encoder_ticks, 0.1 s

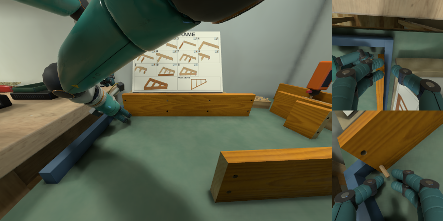R joints 106 -14 -108 34 -118 64 39, 601 176 29, 71 -13 -70, -49 -80 -35, 12, tips 0 -15 146, 12 15 147, -12 13 146. L joints 100 47 -78 45 -74 82 19, 661 229 149, 6 -20 -98, 100 1 6, 12, tips 0 15 146, 12 -15 147, -12 -14 147. Torso joints 455. Base. Head 0 25. Camera 198 0 232, 91 0 -42, 0 -100 0
3250,1890,822,2436,700,2773,2490,12,0,-15,146,12,15,147,-12,13,146,3187,2578,1156,2556,1206,2978,2260,12,0,15,146,12,-15,147,-12,-14,147,455,0,0,2048,2048,2331

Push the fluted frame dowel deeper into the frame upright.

3266,1922,818,2521,688,2781,2539,12,0,-15,146,12,15,146,-12,14,146,3187,2577,1156,2555,1206,2978,2260,13,0,15,145,12,-15,147,-12,-14,147,455,0,0,2048,2048,2331
